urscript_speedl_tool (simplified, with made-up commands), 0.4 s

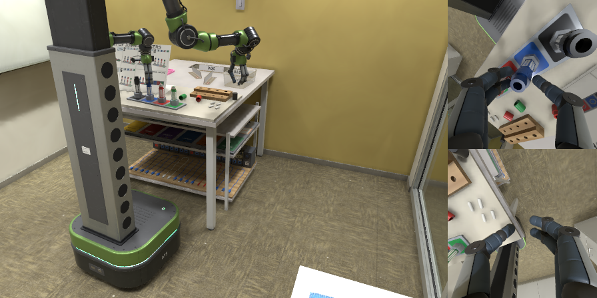R 78 500 1768, 0 100 0, 75 0 -67, 24, tips 0 -21 145, 12 20 147, -12 20 147. L -411 552 1935, 8 97 -24, -28 25 93, 33, tips 0 25 145, 12 -25 147, -12 -25 147. Base. Camera 1437, 1 45 89, 100 -2 0

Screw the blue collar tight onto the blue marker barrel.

right: speedl(in_tool([-0.001, 0.000, -0.001, 0.00, 0.00, 0.00]), a=5)
right: rq_move(207)
right: set_thumb([0.000, 0.000, 0.000])
right: set_index([0.000, 0.000, 0.000])
right: set_middle([0.000, 0.000, 0.000])
left: speedl(in_tool([0.008, -0.002, 0.002, -0.01, -0.48, -1.93]), a=5)
left: rq_move(187)
left: set_thumb([0.000, 0.002, 0.003])
left: set_index([0.000, 0.000, 0.000])
left: set_middle([0.000, 0.000, 0.000])
set_base([0.000, 0.000, 0.000])
